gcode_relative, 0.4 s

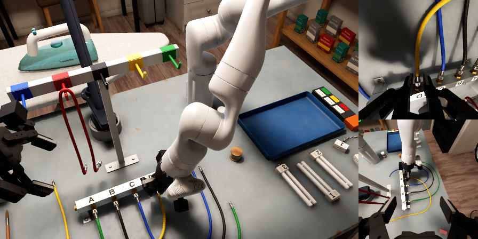R 338 -177 344, 20 63 -75, 95 -31 -1, 85. L 314 29 56, -28 -25 -93, -11 -95 29, 21. Camera 713 -136 779, -59 34 -73, 51 86 -1

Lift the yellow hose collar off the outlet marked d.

T1 G91 G1 X0.0 Y0.0 Z0.0 A0.0 B0.0 C0.0 S85.4
T2 G91 G1 X1.0 Y4.9 Z-2.4 A-16.7 B2.2 C-0.5 S20.3
